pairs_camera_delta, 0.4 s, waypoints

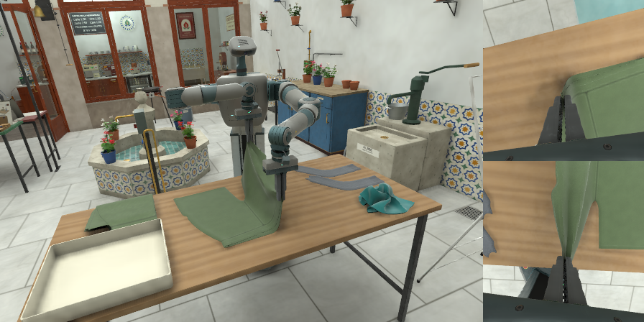R 43 -112 1477, 6 92 39, -96 16 -22, 3. L 159 145 1136, 7 92 38, -96 16 -22, 6. Base. Camera 728, -7 -92 -39

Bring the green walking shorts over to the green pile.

R: position x=-4 y=+0 z=+0 rotation rx=-0.4 ry=-0.3 rz=-0.6 grip=+1 | L: position x=-3 y=+1 z=+0 rotation rx=+0.0 ry=-0.3 rz=-0.3 grip=+1 | base forward=+23 left=-68 turn_left=+2.6
